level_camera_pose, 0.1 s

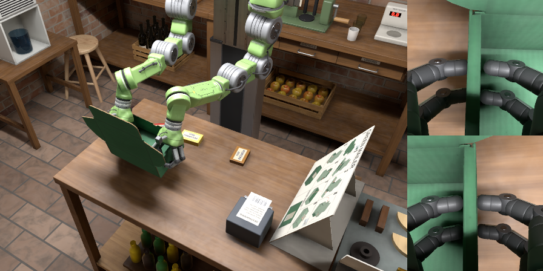R -340 993 1061, -22 91 -34, -85 0 52, 12, tips 19 -19 129, 18 9 129, -18 9 129, -18 -21 129. L -145 994 938, -21 91 -35, -85 0 53, 13, tips 19 16 129, 18 -13 128, -18 -12 130, -18 13 128. Base. Camera 1071, 0 67 74, 100 1 0
R415748515478591466415500552012t500500500i500500500m500500500r500500500 L464749484479591465415500553013t500500500i500500500m500500500r500500500 B500500500

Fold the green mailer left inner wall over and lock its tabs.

R418745517482594472415500553010t500501500i500498499m500497498r500502499 L464745487482594471415500553012i500501500m500505497
